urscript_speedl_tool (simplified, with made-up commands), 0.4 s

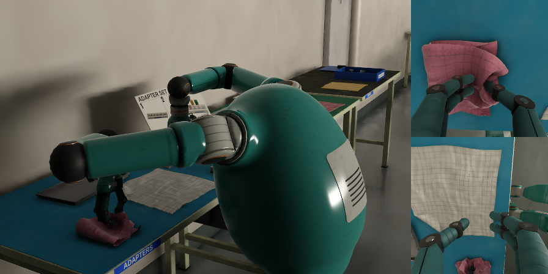R -90 545 1652, 0 100 0, 86 0 -50, 36, tips 0 -27 146, 12 26 146, -12 26 146. L -283 650 1418, 0 100 0, 52 0 86, 18, tips 0 18 144, 12 -18 146, -12 -17 146. Base. Camera 1481, 0 28 96, 100 2 0

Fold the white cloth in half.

right: speedl(in_tool([0.000, 0.000, 0.000, 0.00, 0.00, 0.00]), a=5)
right: rq_move(182)
right: set_thumb([0.000, 0.000, 0.000])
right: set_index([0.000, 0.000, 0.000])
right: set_middle([0.000, 0.000, 0.000])
left: speedl(in_tool([0.000, 0.013, -0.001, 0.00, 0.00, 0.00]), a=5)
left: rq_move(185)
left: set_thumb([0.000, 0.000, 0.000])
left: set_index([0.000, 0.000, 0.000])
left: set_middle([0.000, 0.000, -0.001])
set_base([0.000, 0.000, 0.000])
